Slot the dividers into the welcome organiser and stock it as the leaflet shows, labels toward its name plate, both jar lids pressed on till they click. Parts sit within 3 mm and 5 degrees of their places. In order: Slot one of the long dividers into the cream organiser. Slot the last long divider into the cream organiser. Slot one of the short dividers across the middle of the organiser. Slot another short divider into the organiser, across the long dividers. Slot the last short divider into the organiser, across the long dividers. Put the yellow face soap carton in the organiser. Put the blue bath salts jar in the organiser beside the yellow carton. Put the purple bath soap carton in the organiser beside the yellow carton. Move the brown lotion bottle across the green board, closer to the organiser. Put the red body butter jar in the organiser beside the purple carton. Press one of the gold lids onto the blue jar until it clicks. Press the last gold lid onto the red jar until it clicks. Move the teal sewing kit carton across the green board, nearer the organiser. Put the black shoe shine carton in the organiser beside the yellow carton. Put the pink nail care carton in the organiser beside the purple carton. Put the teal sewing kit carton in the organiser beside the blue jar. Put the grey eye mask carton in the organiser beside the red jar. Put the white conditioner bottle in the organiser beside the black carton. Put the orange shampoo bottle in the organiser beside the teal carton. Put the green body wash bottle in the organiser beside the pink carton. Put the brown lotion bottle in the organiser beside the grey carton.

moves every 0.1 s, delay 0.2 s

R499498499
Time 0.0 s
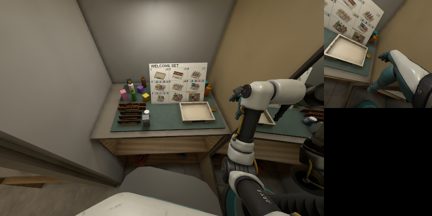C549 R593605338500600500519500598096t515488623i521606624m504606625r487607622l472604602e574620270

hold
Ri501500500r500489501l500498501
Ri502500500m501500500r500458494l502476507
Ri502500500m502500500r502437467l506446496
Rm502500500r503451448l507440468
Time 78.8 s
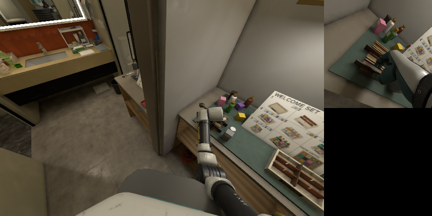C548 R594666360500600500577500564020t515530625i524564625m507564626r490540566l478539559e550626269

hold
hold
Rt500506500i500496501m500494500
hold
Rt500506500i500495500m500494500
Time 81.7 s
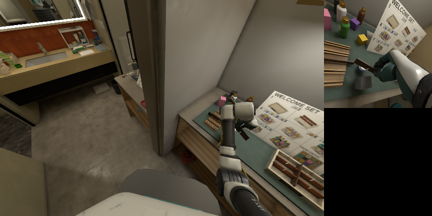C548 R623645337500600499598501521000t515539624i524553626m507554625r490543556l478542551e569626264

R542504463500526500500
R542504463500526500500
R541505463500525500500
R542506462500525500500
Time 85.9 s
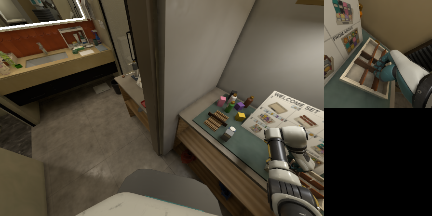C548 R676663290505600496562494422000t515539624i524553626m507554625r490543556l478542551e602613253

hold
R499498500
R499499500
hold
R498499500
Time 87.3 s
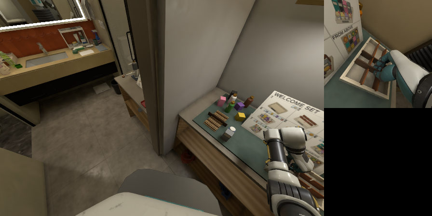C548 R676664290505600496562494422000t515539624i524553626m507554625r490543556l478542551e601613253

hold
R498500499
R498502499
R498504499
R499504500i498493497m499495498
R499505500
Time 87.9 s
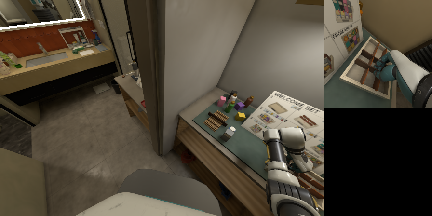C548 R676665290505600496562494422000t515539624i524553626m507554625r490543556l478542551e601613253

R499504500499500499500
R498503499
hold
hold
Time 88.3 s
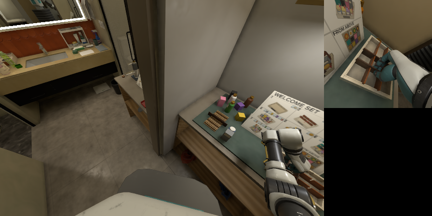C548 R676668290505600496562493422000t515539624i524553625m507554625r490543556l478542551e600613254

hold
Rt501507498i499496499m500497499
Rt500499500i500499500m500499500
Rt500498500i500502500m500502500
Rt500496500i500504500m500504500
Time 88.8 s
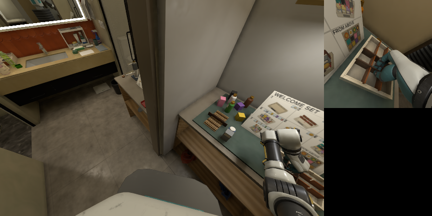C548 R676668290506600495562493422001t515538624i524554626m507554626r490543556l478542551e600614255

Rt500491500i500512500m500511499r500499502l500499501
Ri500509500m500509500r501497503l500500503
Rt500495500r500499505l500499503
Rr500499503l501497504
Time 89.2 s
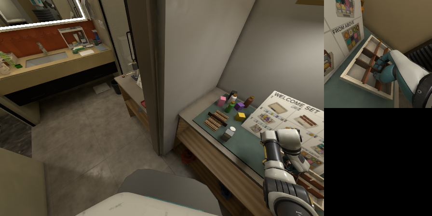C548 R676669290506600495562493422018t515530624i524563626m507563625r490541558l478541552e600614254

Rm499500500r500500502l501498505
Rr500500502
Rr500500502
Rr500500502l500500502
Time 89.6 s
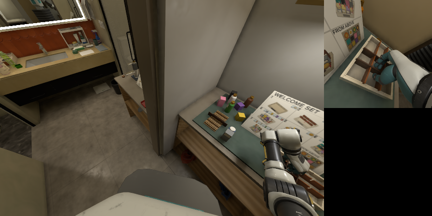C548 R676669290506600495562493422021t515529624i524564626m506565625r490541561l479539557e600614254

R499493500r500500502
R499484500r500500502
R494476505500497500500r500500502
R485474514500492501500
R475477527500487501500
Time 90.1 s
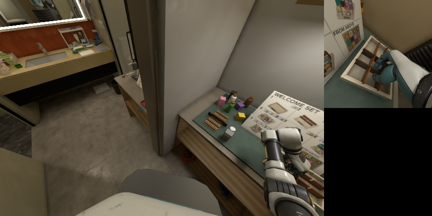C548 R676665291506600495562493422021t515529624i524564626m506565625r490541565l478539560e601613253

R467483538501482501500
R463489544501479502500
R461492546501477502500
R462492546500477502500
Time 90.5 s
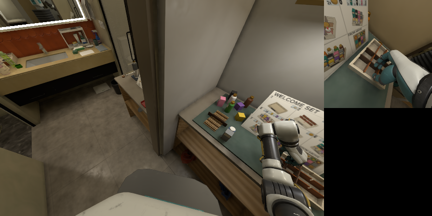C548 R666658302505600497577494436021t515529624i524564626m506565625r490541565l478539560e595617255

R462492546499477502500
R464491547499476502500
R464492547498476502500
R464494547498475502500
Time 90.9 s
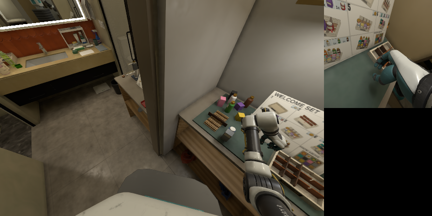C548 R651655321503600497593496463021t515529624i524564626m506565625r490541565l478539560e585620263

R463498546498474501500
R463502545499473501500
R463504545501473501500
R462506545502472501500
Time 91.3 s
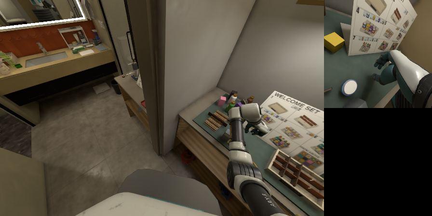C548 R639654337502600495600498493021t515529624i524564626m506565625r490541565l478539560e577620270

R462508545502472501500
R462509543502473501500
R464509542503474502500
R468508537503476502500
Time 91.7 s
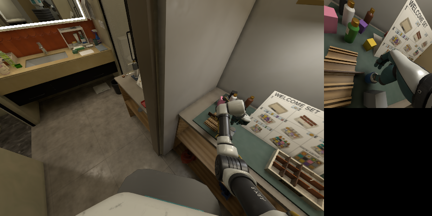C548 R622657358502600497594499535021t515529624i524564626m506565625r490541565l478539560e566618277

R474506530502481502500
R483504519502488501500
R492501508
hold
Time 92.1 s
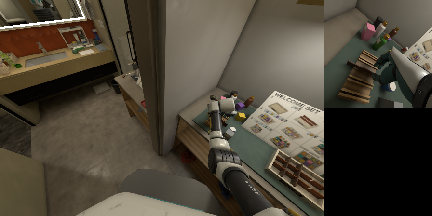C548 R610661372500600499579500562021t515529624i524564626m506565625r490541565l478539560e562615282

R499498498500500500500
hold
hold
R499507499
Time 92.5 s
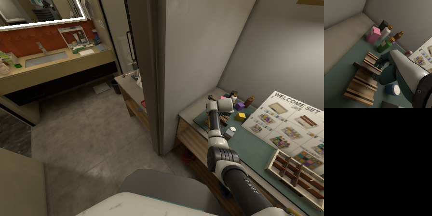C548 R609661373500600500577500564021t515529624i524564626m506565625r490541565l478539560e562615282

R499515499
R499519498
R499515499
R499508499
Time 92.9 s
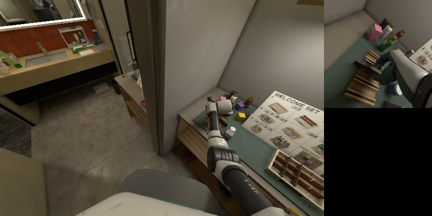C548 R609665373500600500577500564021t515529624i524564626m506565625r490541565l478539560e562615282

R499502499
hold
hold
Rt500505500i500494500m500495500
hold
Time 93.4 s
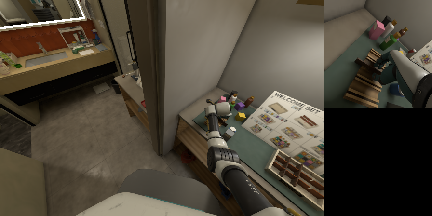C548 R609669373500600500577500563021t515529624i524564626m506565625r490541565l478539560e562615282

Ri500494500m500495500
Rt500504500i500493500m500495500
Rt500504500i500494500m500495500
Rt500504500i500493499m500494499
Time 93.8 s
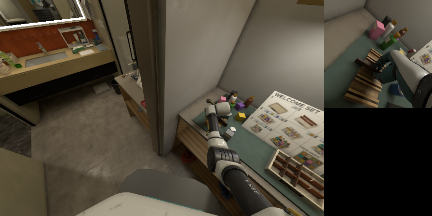C548 R609669373500600500577500563010t515534624i524558626m506559626r490541565l478539560e562615282

Rt500504500m500494499
Rt500502499i499497499m500499499
Rt501507497i498496498m500499498r500500499l501500499
Rt502513495i498493497m500496497r500500497l501500497
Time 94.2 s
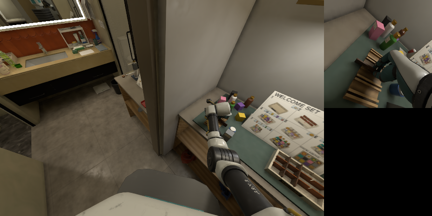C548 R610669373500600500577500563001t515536625i525553626m506553625r490541565l478539560e562615282

Rt502514495m500495498
Ri498492497r500500497l501500497
Rr500500497l501501497
hold
